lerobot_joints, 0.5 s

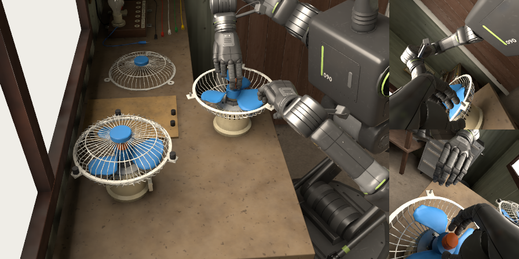R joints 136 61 -103 125 117 -55 1, 387 -125 985, -4 7 -100, 46 89 4, 36, tips 15 21 124, 24 72 125, 6 72 126, -10 41 60, -22 40 53. L joints 77 44 -47 114 129 -68 -48, 365 39 987, -9 -50 -86, 35 79 -50, 25, tips 15 -27 125, 21 -67 125, 5 -66 126, -12 -68 121, -27 -69 109. Torso joints 172. Base. Camera 997 760 1698, -37 -67 -64, -87 48 -1
{"right_j1.pos": 135.6, "right_j2.pos": 60.5, "right_j3.pos": -103.2, "right_j4.pos": 125.1, "right_j5.pos": 117.3, "right_j6.pos": -55.4, "right_j7.pos": 1.4, "right_grip.pos": 37, "right_thumb_x.pos": 15.0, "right_thumb_y.pos": 21.1, "right_thumb_z.pos": 123.9, "right_index_x.pos": 23.9, "right_index_y.pos": 71.5, "right_index_z.pos": 125.3, "right_middle_x.pos": 6.0, "right_middle_y.pos": 72.3, "right_middle_z.pos": 125.9, "right_ring_x.pos": -10.0, "right_ring_y.pos": 41.5, "right_ring_z.pos": 59.8, "right_little_x.pos": -22.0, "right_little_y.pos": 40.3, "right_little_z.pos": 53.2, "left_j1.pos": 76.5, "left_j2.pos": 43.7, "left_j3.pos": -46.9, "left_j4.pos": 114.5, "left_j5.pos": 128.6, "left_j6.pos": -68.4, "left_j7.pos": -47.7, "left_grip.pos": 26, "left_thumb_x.pos": 15.0, "left_thumb_y.pos": -26.9, "left_thumb_z.pos": 124.7, "left_index_x.pos": 21.4, "left_index_y.pos": -66.7, "left_index_z.pos": 125.1, "left_middle_x.pos": 4.5, "left_middle_y.pos": -66.4, "left_middle_z.pos": 125.8, "left_ring_x.pos": -12.5, "left_ring_y.pos": -67.6, "left_ring_z.pos": 121.4, "left_little_x.pos": -27.4, "left_little_y.pos": -69.4, "left_little_z.pos": 109.2, "t1.pos": 171.8, "forward.pos": 0.0, "left.pos": 0.0, "turn_left.pos": 0.0}

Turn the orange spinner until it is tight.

{"right_j1.pos": 117.9, "right_j2.pos": 45.4, "right_j3.pos": -87.5, "right_j4.pos": 103.1, "right_j5.pos": 139.3, "right_j6.pos": -86.3, "right_j7.pos": -64.8, "right_grip.pos": 38, "right_thumb_x.pos": 15.1, "right_thumb_y.pos": 21.2, "right_thumb_z.pos": 124.3, "right_index_x.pos": 23.8, "right_index_y.pos": 71.5, "right_index_z.pos": 125.3, "right_middle_x.pos": 6.0, "right_middle_y.pos": 72.1, "right_middle_z.pos": 124.9, "right_ring_x.pos": -9.9, "right_ring_y.pos": 40.5, "right_ring_z.pos": 65.5, "right_little_x.pos": -21.1, "right_little_y.pos": 39.0, "right_little_z.pos": 59.5, "left_j1.pos": 76.6, "left_j2.pos": 43.8, "left_j3.pos": -46.8, "left_j4.pos": 114.6, "left_j5.pos": 128.6, "left_j6.pos": -68.4, "left_j7.pos": -47.6, "left_grip.pos": 26, "left_thumb_x.pos": 14.9, "left_thumb_y.pos": -27.0, "left_thumb_z.pos": 124.7, "left_index_x.pos": 21.4, "left_index_y.pos": -66.9, "left_index_z.pos": 126.0, "left_middle_x.pos": 4.5, "left_middle_y.pos": -66.4, "left_middle_z.pos": 125.8, "left_ring_x.pos": -13.0, "left_ring_y.pos": -67.2, "left_ring_z.pos": 121.4, "left_little_x.pos": -27.7, "left_little_y.pos": -69.4, "left_little_z.pos": 109.0, "t1.pos": 171.0, "forward.pos": 0.0, "left.pos": 0.1, "turn_left.pos": 0.0}
